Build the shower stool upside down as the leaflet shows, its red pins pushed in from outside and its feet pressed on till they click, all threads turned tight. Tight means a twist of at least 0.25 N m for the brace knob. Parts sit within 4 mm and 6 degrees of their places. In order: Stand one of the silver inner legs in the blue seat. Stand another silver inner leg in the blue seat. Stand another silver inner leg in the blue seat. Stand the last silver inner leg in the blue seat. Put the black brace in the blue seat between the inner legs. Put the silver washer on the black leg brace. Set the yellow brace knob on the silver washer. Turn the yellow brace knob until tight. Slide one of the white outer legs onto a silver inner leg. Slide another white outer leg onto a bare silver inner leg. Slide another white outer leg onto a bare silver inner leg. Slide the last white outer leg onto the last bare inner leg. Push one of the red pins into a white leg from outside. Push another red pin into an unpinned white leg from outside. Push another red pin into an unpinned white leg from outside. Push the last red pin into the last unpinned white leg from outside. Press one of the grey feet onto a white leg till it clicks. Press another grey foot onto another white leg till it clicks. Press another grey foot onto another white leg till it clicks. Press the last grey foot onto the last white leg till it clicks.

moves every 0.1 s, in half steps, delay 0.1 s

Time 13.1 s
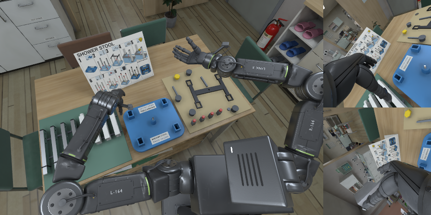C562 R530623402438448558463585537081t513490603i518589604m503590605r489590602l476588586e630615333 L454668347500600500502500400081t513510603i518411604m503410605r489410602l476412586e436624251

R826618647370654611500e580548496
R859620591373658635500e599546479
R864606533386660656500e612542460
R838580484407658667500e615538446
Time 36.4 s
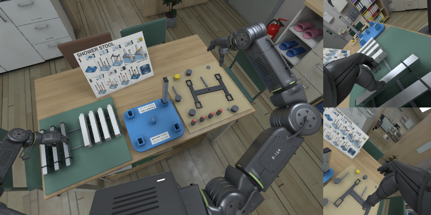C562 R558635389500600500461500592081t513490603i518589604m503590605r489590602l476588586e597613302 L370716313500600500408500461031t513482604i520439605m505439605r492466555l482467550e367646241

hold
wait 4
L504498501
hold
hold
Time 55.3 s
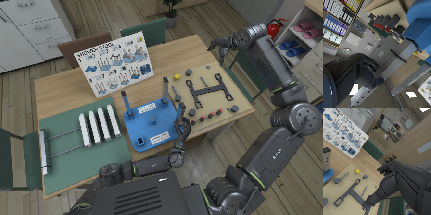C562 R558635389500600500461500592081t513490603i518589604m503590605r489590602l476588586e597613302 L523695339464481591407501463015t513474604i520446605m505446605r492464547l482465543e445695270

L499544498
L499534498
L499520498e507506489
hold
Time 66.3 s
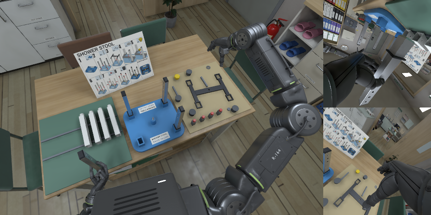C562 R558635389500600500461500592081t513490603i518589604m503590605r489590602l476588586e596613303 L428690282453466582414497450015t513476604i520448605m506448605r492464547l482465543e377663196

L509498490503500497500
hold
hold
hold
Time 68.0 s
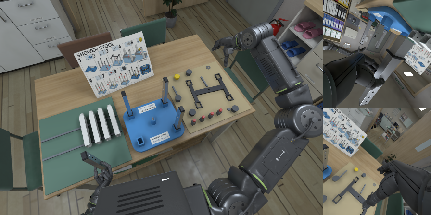C562 R571634389501600501466500594081t513490603i518589604m503590605r489590602l476588586e610613301 L437690287457466583411501454015t514476604i520448605m506448605r492464547l482465543e386665207

B510463464
B506477478
hold
hold
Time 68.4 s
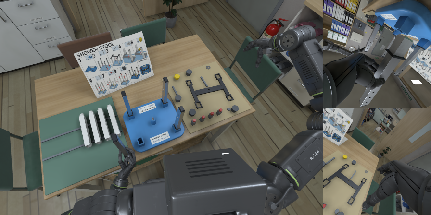C562 R601636390499600500474500597081t513490603i518589604m503590605r489590602l476588586e625613298 L458689299464465587408499461015t514476604i520448605m506448605r492464547l482465543e394665220

hold
hold
hold
hold
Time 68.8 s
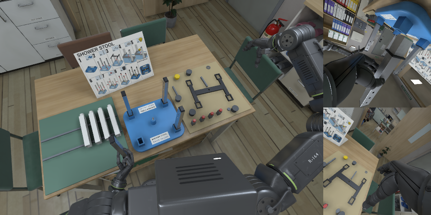C562 R598635389501600500474500597081t513490603i518589604m503590605r489590602l476588586e625613298 L456689298464466587408500462015t514476604i520448605m506448605r492464547l482465543e394665220

hold
hold
hold
hold
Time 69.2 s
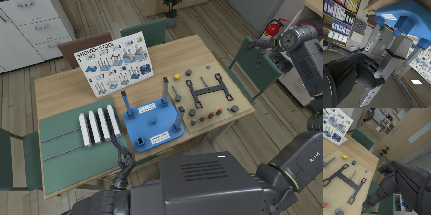C562 R598635389500600500474500597081t513490603i518589604m503590605r489590602l476588586e625613298 L456689298464466587408500462015t514476604i520448605m506448605r492464547l482465543e394665220

hold
L511498513504500502500
L523498531506500503500
L542498559506500503500
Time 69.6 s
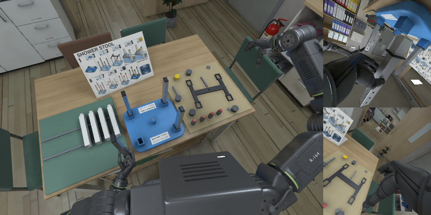C562 R598635389500600500474500597081t513490603i518589604m503590605r489590602l476588586e625613298 L457689299464465587408500462015t514476604i520448605m506448605r492464547l482465543e394665220

L558498578504502500500
L564496581498502498500
L561494569494502497500
L547498547492502497500
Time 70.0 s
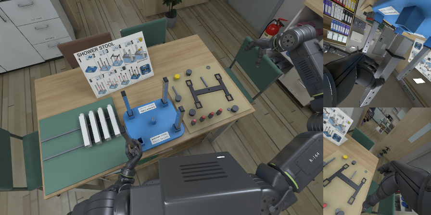C562 R598635389500600500474500597081t513490603i518589604m503590605r489590602l476588586e625613298 L465689310464462585408501461015t514476604i520448605m506449605r492464547l482465543e403679221

L533502530
L516504516496500500500
L507502507t500482494i499507498m499510495
hold
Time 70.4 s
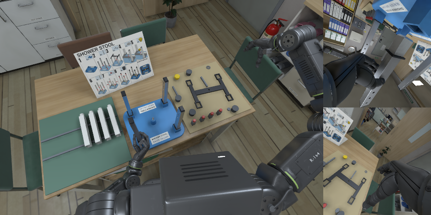C562 R598635389500600500474500597081t513490603i518589604m503590605r489590602l476588586e625613298 L472689318463466587408500461015t514476604i520448605m506449605r492464547l482465543e411688223

hold
L498500498
hold
hold
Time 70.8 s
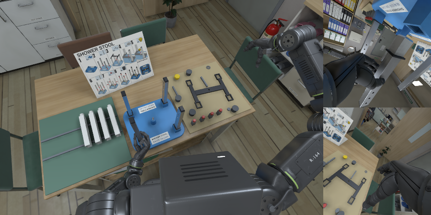C562 R598635389500600500474500597081t513490603i518589604m503590605r489590602l476588586e625613298 L472690318464466587408500461015t514476604i520448605m506449605r492464547l482465543e411688223

L500510498502500504500
L500520496503498508500
L498530496503498510500
L498534498503498508500e501504510
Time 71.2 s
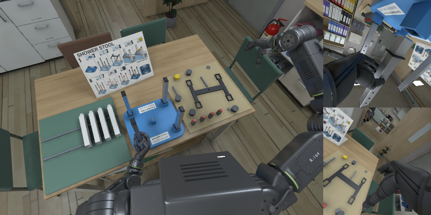C562 R598635389500600500474500597081t513490603i518589604m503590605r489590602l476588586e625613298 L472692317464464586408497460015t514476604i520448605m506449605r492464547l482465543e412689223

L498542498
L498548500
L500548498
L500542498
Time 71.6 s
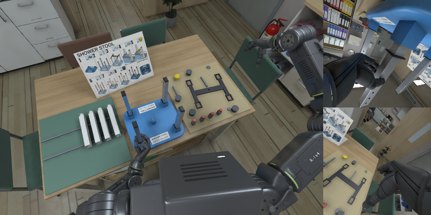C562 R598635389500600500474500597081t513490603i518589604m503590605r489590602l476588586e625613298 L472700318465462585408496460015t514476604i520448605m506449605r492464547l482465543e413690225

L500526498
L498512498
hold
hold
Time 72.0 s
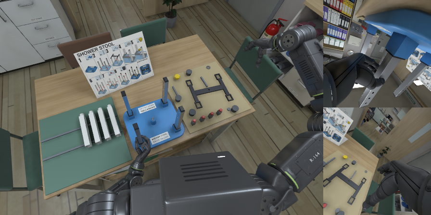C562 R598635389500600500474500597081t513490603i518589604m503590605r489590602l476588586e625613298 L472704318465462585408496460015t514476604i520448605m506449605r492464547l482465543e413691225

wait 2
Ri501500500r500493501l500499501
Rm501500500r500468497l501483506
Ri502500500m502500500r501447476l505456499
Rr502455458l506447476
Rr501477461l504465460 Lt499482494m499510496
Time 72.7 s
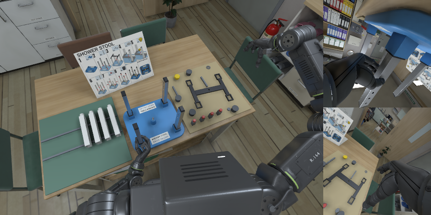C562 R598635389500600500474500597081t513490603i519589604m504590605r490556598l478568592e625613298 L472704318465462586408495460015t514476604i520448605m506449605r492464547l482465543e413691225

Rl501489467
Rr500499494l500500485
Rr501500498l501500498
R501502488502500502500t500505501i500492501m500494500r500501496l500500498 Lt500491498i499504499m500505498
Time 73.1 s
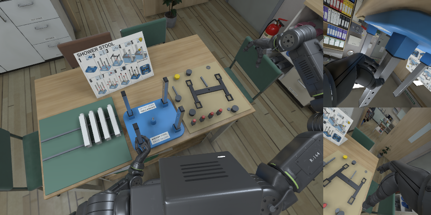C562 R598635389500600500474500597081t513489603i520589604m505590605r491533559l482533552e625613298 L472704317465462586408495460015t513475604i520448605m505448606r492464547l482465543e413691225

R507512475501498506500t500511501i500486501m500489500 L498498498498500500500t501500500i500501500m500501500
R514538459503496512500t500511501i500486501m500488500 Lt500501500i500499500m500499500
R523574452504492521500t500512500i500489500m500488500 Lt500501500i500498500m500498500
R526608459505490527500t500511500i500496500m500489500 L500498498t499501500i500498500m500498500
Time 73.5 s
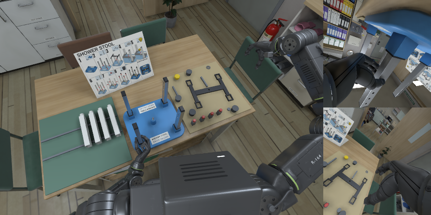C562 R600639385496600502473497596064t513500605i520575606m505578605r491534555l482533550e630618292 L472704317465463586408495460019t514478605i520446606m505447606r492464547l482465543e413691225

R525628474503490528500t500505500i500497500m500495500 Lt500502500i500497500m500497500
R519636496501490526500i500501500 L503496488t499508500i500492500m500491500r500502502l500500502
R508636517500492522500t500506500i500497500m500498500l501500499 L511492469t500507500r500501502l500501503
R500634534500494516500t500502500i500499500l501500500e485528531 L516490445498504500500t500505500r500502505l500502505
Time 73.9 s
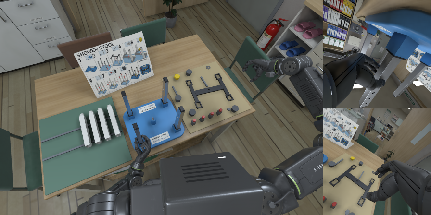C562 R603661381480598502467491594052t513507605i520571606m505571605r491534555l482533550e634627287 L473703317465463586408495460029t513482605i520440606m505441606r492465548l482465544e413690224

R491630545501498510500t500505500i500498500m500497500 L514490425492510501500t500501500r500500504
R482626554t500512499i500493500m500493499r500500498l500501498 L498494425486520503500r500501503l500500503
R473622562500500500500t500499500i500499500m500499500r501500500l500501500 L476502441479528504500r500500502l501500501e421418504
R463620567499502494500m500502500r500500501l500500501 L455510469475534507500r500500502l501500501
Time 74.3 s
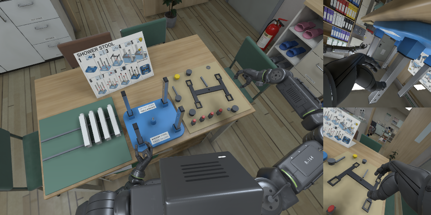C562 R602683389474597501466489593037t513516604i520566606m505566605r491534554l482533549e629633297 L475702305471468590406492467035t513485605i520437606m505437606r492466553l482467548e406682220

R453616569499504490500l500500501 L440518494473536509500r500500502l500500501
R443612568498508482500t500497500 L432522515471536511500l500500501
R433606565498508476500 L426524533469532513500l500500501
R430598559499510472500e397532578 L422524554464526514500r500500501
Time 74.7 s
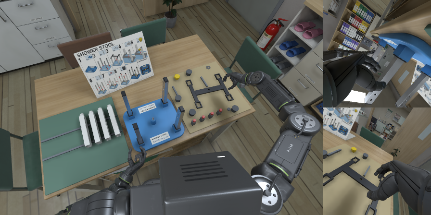C562 R594703401480598500468493594046t513510605i520568606m505569605r491534556l482533550e615641311 L466706305493483598402483491035t513484605i520437606m505437606r492466555l482467550e392663228

R428588551501510472500 L418524574460520514500
R440568538501510474500 L418520592456512514500
R453548525502508480500 L421514604455502511500
R470528513501506486500 L424504611455492507500
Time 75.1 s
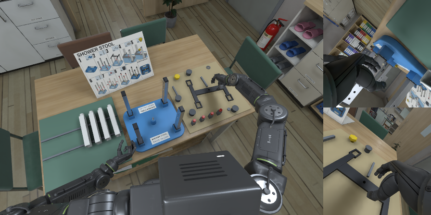C562 R584717409493600499472499596046t513510605i520568606m505569605r491534556l482533550e603645319 L454710316505503600403476506035t513484605i520437606m505437606r492466555l482467550e387654235

R483516504 L428494613455482505500
L432482610458476502500
L437472602460472500500
R500500498500500498500 L440464592462470496500e501496550
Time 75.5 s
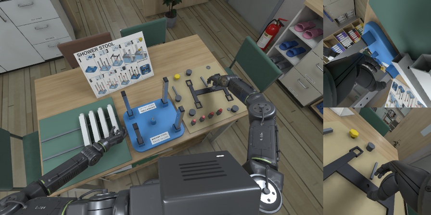C562 R581721411499600500474500597046t513510605i520568606m505569605r491534556l482533550e597646322 L440711337496532595404474505035t513484605i520437606m505437606r492466556l482467550e386651244

R500498498 L443456583463468492500e503500547
L446448573465468488500
L449442563465468486500
L448438553465468484500
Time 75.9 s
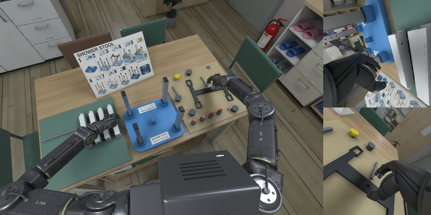C562 R581721411500600500474500597046t513510605i520568606m505569605r491534556l482533550e597646322 L429704352481553583403478492035t513484605i520437606m505437606r492466556l482467550e386651251

L447432545466468482500
L446428539468470481500
L445424530468472479500
L443424524468474477500
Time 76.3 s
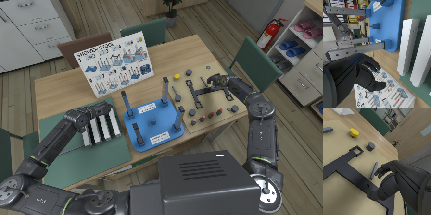C562 R581721411500600500474500597046t513510605i520568606m505569605r491534556l482533550e597646322 L421695359475569568403485479035t513484605i520437606m505437606r492466556l482467550e387650256

L442424518466476474500
L442426516466478474500
L444432514466482474500
L450444513470486479500e515486554
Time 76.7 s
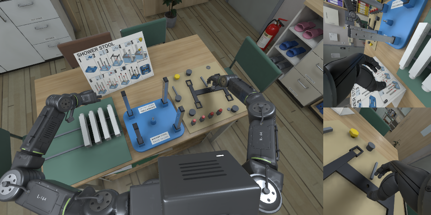C562 R581721411500600500474500597046t513510605i520568606m505569605r491534556l482533550e597646322 L410681362479586546406495466035t513484605i520437606m505437606r492466556l482467550e389648264

L463460510476490483500e513484548
L477474508483494490500
L488486503490498495500
hold
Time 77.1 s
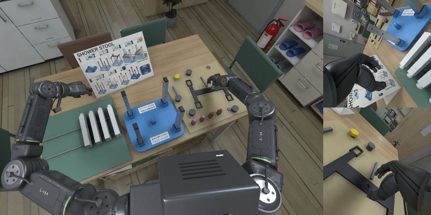C562 R581721411500600500474500597046t513510605i520568606m505569605r491534556l482533550e597646322 L403675364485593533408499462035t513484605i520437606m505437606r492466556l482467550e390646271

hold
L500498498
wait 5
R501496494 L502498496
hold
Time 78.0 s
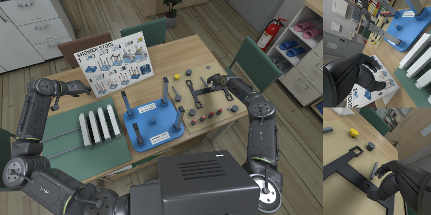C562 R581721411500600500474500597046t513510605i520568606m505569605r491534556l482533550e597646322 L403675364486594532408499462035t513484605i520437606m505437606r492466556l482467550e390646271

hold
L502498498
hold
hold
R500518498502498500500
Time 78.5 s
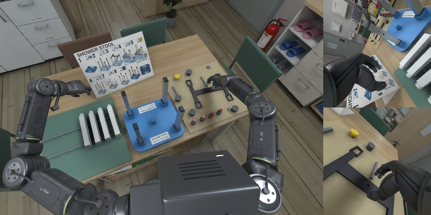C562 R581721411500600500474500597046t513510605i520568606m505569605r491534556l482533550e598646322 L403675364486594532408499462035t513484605i520437606m505437606r492466556l482467550e390646271

R500538500
R502552500
R502550498t500503500i500497500m500497500
R500536496t500506500i500495500m500495500
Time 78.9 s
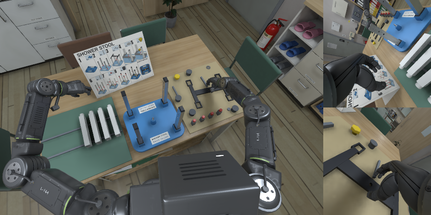C562 R581729411500600500473500596045t513510605i520568606m505568605r491534556l482533550e593653322 L403675364486594532408499462035t513484605i520437606m505437606r492466556l482467550e390646271

R500520496m500495500
Rt500505500i500495500m500495500
Rt500504500m500495500
Rt500504500m500495500
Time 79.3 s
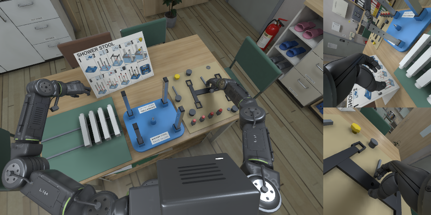C562 R581729412499600503474497596035t513517605i520566605m505562605r491534556l482533550e592655322 L403674364486594532408499462035t513484605i520437606m505437606r492466556l482467550e391646271

Rt500504500m500495500
Rt500504500m500495500
Rt500504500i500495500m500495500 L504498500
Rt500505500i500500501m500495500
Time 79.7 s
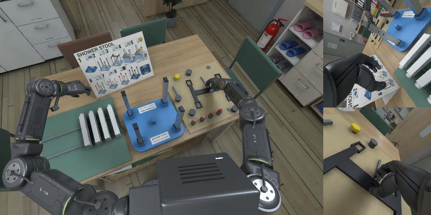C562 R581729412499600503474497596027t513521605i520565605m505556605r491534556l482533550e592655322 L403675364486594532408499462035t513484605i520437606m505437606r492466556l482467550e391646271

Rt500498499i500497500m500498500
R501512492t499491499i500499500m500511500
R501502494t499486499i500502500m500516500
R501496492t500490500i501503501m500513500
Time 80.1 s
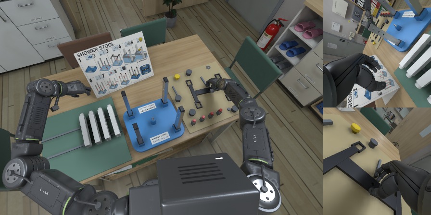C562 R581729412499600503474497596034t513517604i519566605m505559605r491534556l482533550e592655322 L403675364486594532408499462035t513484605i520437606m505437606r492466556l482467550e391646271

R503494494t500496500
R501492494i501503501
hold
R498480496
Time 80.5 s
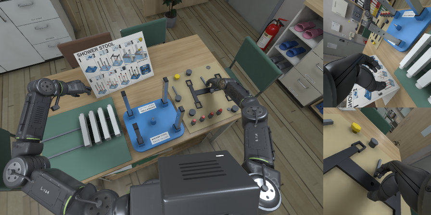C562 R581728412500600501473499596047t512510604i520569606m505569605r491534556l482533550e594653322 L403675364486594532408499462035t513484605i520437606m505437606r492466556l482467550e390646271

R500462496i499500500e512464503
R502456496i499499500e516458500
R503464494
R500478496500500500500
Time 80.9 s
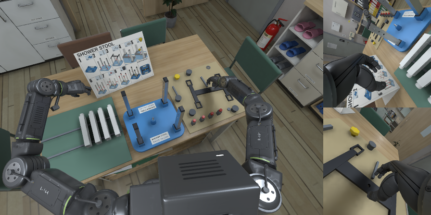C562 R581723411500600501473499596046t512510604i520569606m505569605r491534556l482533550e597647322 L403674364486594532408499462035t513484605i520437606m505437606r492466556l482467550e390645271

hold
hold
hold
R504494498501500494500
R512492501503500486500
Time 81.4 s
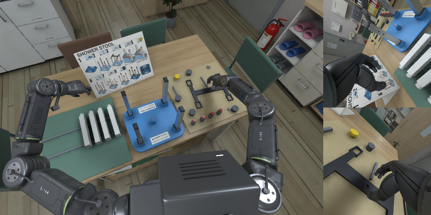C562 R581721412500600501473499596046t512510604i520569606m505569605r491534556l482533550e597646322 L403675364486594532408499462035t513484605i520437606m505437606r492466556l482467550e390646271

R522492504504500480500
R530498503506502481500
R526502501
R514504497503500492500
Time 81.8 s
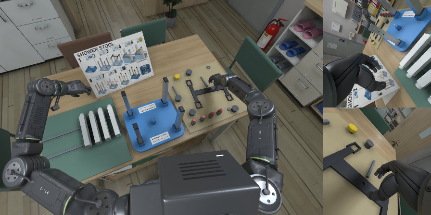C562 R585721413511599503474500597046t512510604i520569606m505569605r491534556l482533550e596644323 L403675364486594532408499462035t513484605i520437606m505437606r492466556l482467550e390646271

R506504497
R500502496500500498500
hold
hold
